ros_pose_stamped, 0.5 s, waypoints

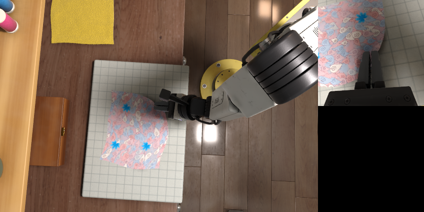R 463 -136 53, 49 -59 -64, -77 -63 -1, 2. Camera 533 -66 896, -8 -8 -99, -74 67 1
pose: {position: {x: 0.4635, y: -0.1356, z: 0.0533}, orientation: {x: 0.817, y: -0.390, z: 0.385, w: 0.177}}
gripper: {position: 0.0019}

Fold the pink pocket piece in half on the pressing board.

pose: {position: {x: 0.5336, y: -0.1373, z: 0.0735}, orientation: {x: 0.734, y: -0.531, z: 0.343, w: 0.249}}
gripper: {position: 0.0030}
